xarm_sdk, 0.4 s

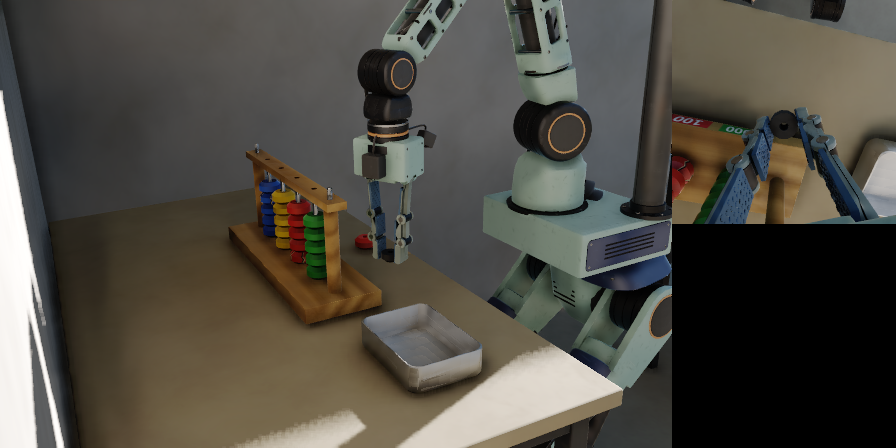R 401 49 77, 0 0 -100, -45 89 0, 28. Base. Camera 892 929 484, -39 -86 -34, -90 43 -5
arm.set_servo_cartesian([400.5, 48.7, 77.5, -179.8, 0.0, -153.1])
arm.set_gripper_position(176)
base.move(0.0, 0.0, 0.0)

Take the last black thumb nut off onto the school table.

arm.set_servo_cartesian([399.2, 48.0, 26.9, -180.1, 0.2, -171.1])
arm.set_gripper_position(123)
